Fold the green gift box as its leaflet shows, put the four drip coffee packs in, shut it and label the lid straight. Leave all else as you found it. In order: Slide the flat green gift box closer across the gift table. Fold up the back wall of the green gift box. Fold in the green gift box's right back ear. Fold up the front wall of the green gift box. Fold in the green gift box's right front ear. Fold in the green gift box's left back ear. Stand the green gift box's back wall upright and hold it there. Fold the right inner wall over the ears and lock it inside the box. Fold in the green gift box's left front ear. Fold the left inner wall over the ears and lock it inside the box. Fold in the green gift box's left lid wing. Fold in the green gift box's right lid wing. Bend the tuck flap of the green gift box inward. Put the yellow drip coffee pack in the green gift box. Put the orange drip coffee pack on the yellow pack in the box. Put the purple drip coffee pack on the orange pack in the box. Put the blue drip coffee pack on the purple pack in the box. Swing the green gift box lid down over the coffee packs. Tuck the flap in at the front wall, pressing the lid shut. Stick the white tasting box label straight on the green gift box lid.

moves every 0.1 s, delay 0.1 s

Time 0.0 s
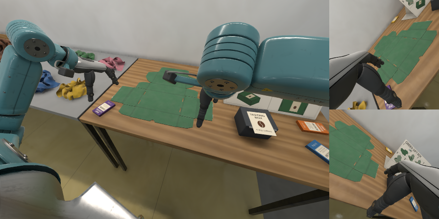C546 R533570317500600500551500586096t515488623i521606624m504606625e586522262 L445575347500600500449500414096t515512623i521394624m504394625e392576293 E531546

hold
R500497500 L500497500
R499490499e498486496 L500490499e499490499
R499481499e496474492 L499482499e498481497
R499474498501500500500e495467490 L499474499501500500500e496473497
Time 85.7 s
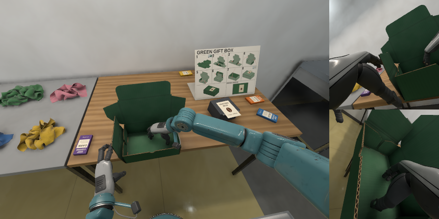C547 R495641331499600500409499541070t515503624i521588626m504588625e583589293 L458623300498568574541567439096t515512623i522395624m504394625e443604181 E492547

L508496516498513505500e470509520
L504497518495518502500e468506518
L504496518494520502500i499500500
L505497517493519501500
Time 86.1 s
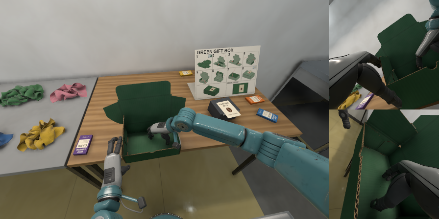C547 R495641331499600501409499541070t515503624i521588626m504588625e583589293 L463621307504568573524571433096t516512623i521394624m504394625e430608192 E492547

L505499517490518501500
L505501515487516501500i501500500
L505502514486515502500i502500500
L505504513485514502500
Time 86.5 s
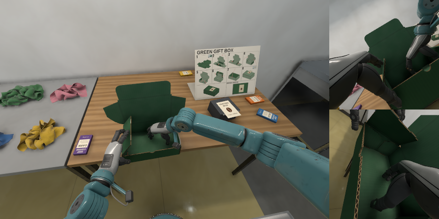C547 R495641331499600501409499541070t515503624i521588626m504588625e583589293 L465620312518576563507562422096t516512623i520394624m504394625e415608204 E492547

L505505512484513503500
L504506510482511505500
L504507508482509506500i501498499
L503509507482507507500
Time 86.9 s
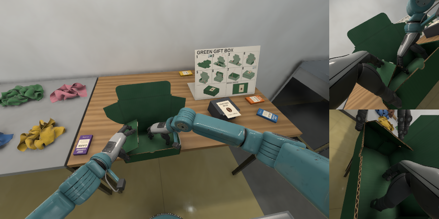C547 R495641331499600501409499541070t515503624i521588626m504588625e583589293 L467623316522590538487541410096t516512623i521396625m504394625e400602228 E492547

L503510506482505508500i501497499
L502510505482503510500i501495498
L501510504483503511500i500496498
L499509501490508509500t499499500i499498499
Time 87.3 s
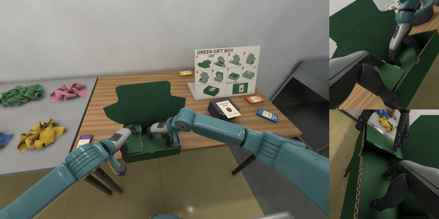C547 R495641331499600501409499541070t515503624i521588626m504588625e583589293 L467626317512598513478515404096t516513623i522396625m504394625e402599243 E492547

L496507496497515507500
L492506492501520505500t498499500
L493505491502521504500t498499500m499501500e477482497
L495504495502514502500
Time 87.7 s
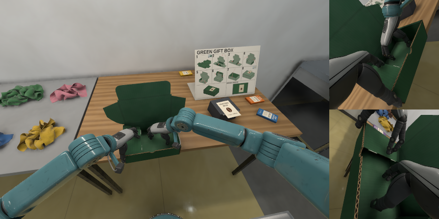C547 R495641331499600500409499541070t515503624i521588626m504588625e583589293 L466629315504600507459508409096t516512623i521398625m504392625e398596244 E492547

L498502499m500503501
Lt501501500
Lt501501500m500504501
Lm500505501
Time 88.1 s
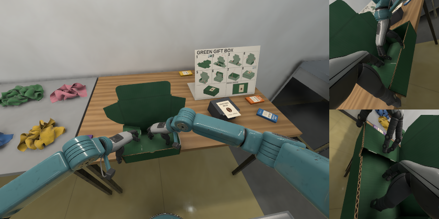C547 R495641331499600500409499541070t515503624i521588626m504588625e583589293 L464629313503600509448510415096t515512623i521398625m504391625e394593244 E492547

hold
hold
Lm501505501
hold
Lm501505501
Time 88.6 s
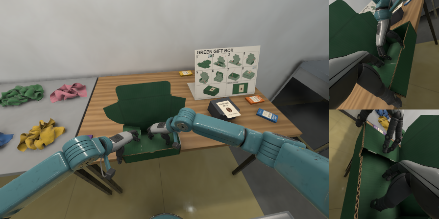C547 R495641331499600500409499541070t515503624i521588626m504588625e583589293 L465629313503600509448510415096t515513623i521398625m504393625e394593243 E492547

Lm500505501
hold
hold
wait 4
L498503502500505502500t500491502i500502500m500506500
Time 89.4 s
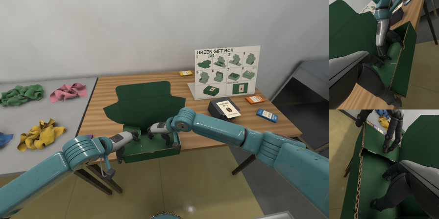C547 R495641331499600500409499541070t515503624i521588626m504588625e583589293 L465629313503600509448510415096t515513623i521398625m504394625e394593243 E492547

L497505504502509504500t500490502i500503500
L496507507503511504500
L497507508504510504500t500495500i500498499m500506500
L496507510505509503500m500506500
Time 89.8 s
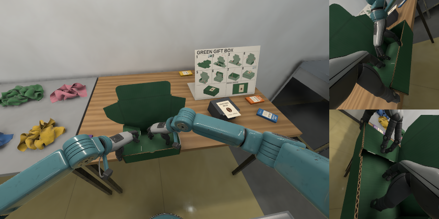C547 R495641331499600500409499541070t515503624i521588626m504588625e583589293 L463631315500599513438510422086t516503625i521405627m505398625e392590245 E492547

L496507511505509503500t500497499i500496498m499506500
L496507511504509504500t499496500i500491498m499506501
L496506510504508504500t499495500m499500501
L496506509504507505500t500494500
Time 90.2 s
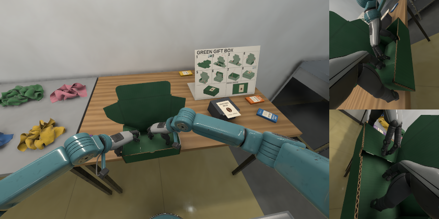C547 R495641331499600500409499541070t515503624i521588626m504588625e583589293 L462633319498598519429512431081t515499624i521404627m504403625e391589246 E492547

L495507509504507505500m500499500
L496506509504508505500t500495500m499500500
L496505508504507504500t500495500m499500500
L497504506503506503500t500495500
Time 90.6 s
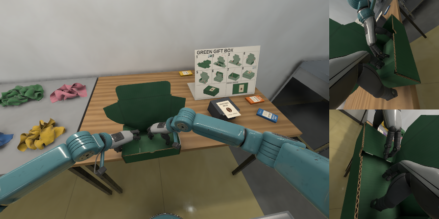C547 R495641331499600500409499541070t515503624i521588626m504588625e583589293 L460635323493596527420511441078t515493624i521398625m504401625e390587248 E492547

L497504504502505503500t500496500m500501500
L497503504502504503500t500496500m500501500
L498502503502503502500
L498503503502503502500t500497500
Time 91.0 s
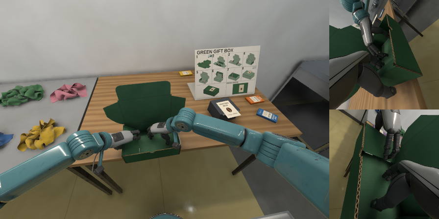C547 R495641331499600500409499541070t515504624i521588626m504588625e583589293 L459636324492595531416510447073t515488624i521398625m504400625e390586249 E492547

L498503503501504502500
L498503503501504502500t500498500
L499503503502504501500t500498500
L499503503502504501500
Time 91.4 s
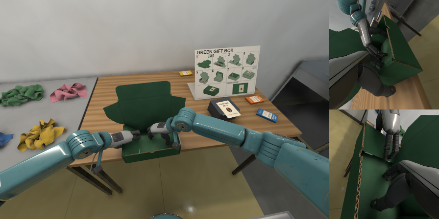C547 R495641331499600500409499541070t515503624i521588626m504588625e583589293 L459636325491594534412509453071t516485624i521398625m504401625e389585250 E492547

L498502503502504502500
L498502503502504502500t499498500
L498502502501504502500t500497500i500503501m500503501
L498502502501504503500t500497500
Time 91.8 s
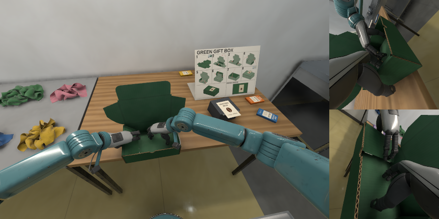C547 R495641331499600500409499541070t515504624i521588626m504588625e583589293 L458637326492592538410509458070t515484624i521397625m504401625e389584250 E492547

L499502502501504503500t500497500i500503501m500504501
L499502502501504502500m500503500
L499502502501504502500i500503501m500503500
L498502501501504503500t500498500
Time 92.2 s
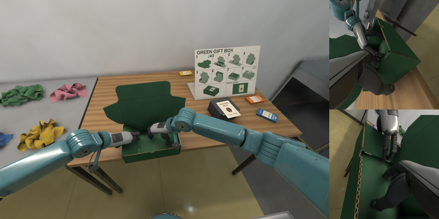C547 R495641331499600500409499541070t515503624i521588626m504588625e583589293 L458637326491591540407507463064t515481624i521400626m504403626e388583251 E492547

L498502501502504503500m500502500
L498502501502504502500m500502500
L498502501501504502500t500499499i500503500m500503500
L498501501501504502500t500499499
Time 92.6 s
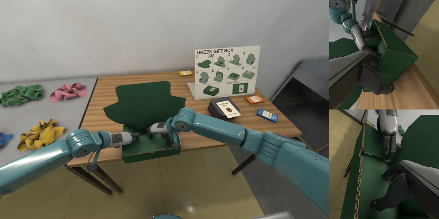C547 R495641331499600500409499541070t515503624i521588626m504588625e583589293 L457637327490590543405505470061t515479624i520400626m504404625e388581252 E492547

L499501502502504503500t500498499i500503500m500503500
L499501502502504502500
L499501501501503502500i500503501
L498502501501502501500t500499500i501503501m500502500
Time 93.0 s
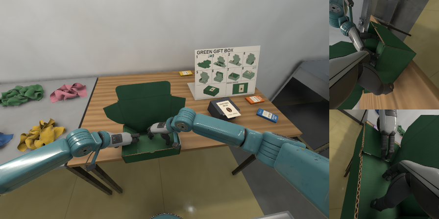C547 R495641331499600500409499541070t515503624i521588626m504588625e583589293 L457637327490588546403502475058t516477623i520402626m504406625e387581252 E492547

L498502501501502501500
L498502501501502501500
Li500503500
L499501501500502501500
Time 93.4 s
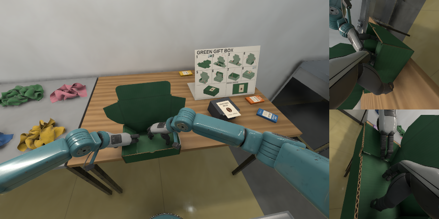C547 R495641331499600500409499541070t515503624i521588626m504588625e583589293 L456638327490587548402501478056t516476623i521403626m504407625e387580252 E492547

L499501501501502501500m500502500
Lt500499500
L499501501500501501500i500503500
hold
